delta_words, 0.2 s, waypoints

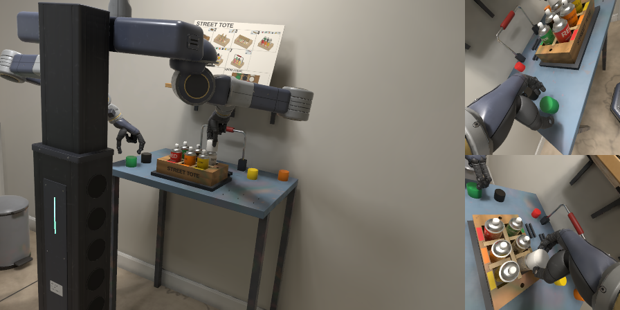R -46 302 1350, 0 100 0, -26 0 97, 37, tips 15 19 124, 23 71 125, 6 72 126, -10 43 56, -22 42 51. L -388 391 1413, 0 100 0, -91 0 -42, 60, tips 15 -9 124, 24 -84 126, 6 -85 125, -10 -40 66, -22 -39 60. Base. Camera 460, 3 25 97, 99 -11 0

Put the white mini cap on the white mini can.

R right 1 down 12 away 2 tipaway 1 close 15t505548479i498476492m499475489r500500501l500500500 L right 0t500500501i500499500m500500500r500500500l501500500 B500500500
